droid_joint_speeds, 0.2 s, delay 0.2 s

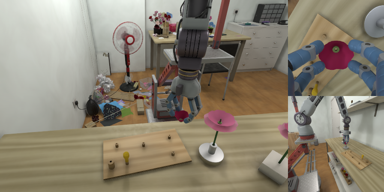R joints 22 38 120 0 21 -64, 626 -177 957, 0 0 -100, 75 67 0, 36, tips 19 -25 147, 18 27 147, -18 27 147, -18 -27 146. Torso joints 553. Base. Camera 1062 -362 1327, -84 9 -54, 12 99 -1

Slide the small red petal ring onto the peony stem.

[-0.32, -0.21, -0.21, -0.01, 0.42, 0.33, 0.83, 0.000, 0.000, 0.000, 0.000, 0.000, 0.000, 0.000, 0.000, 0.000, 0.000, 0.000, 0.000, 0.000, 0.000, 0.000, 0.00]
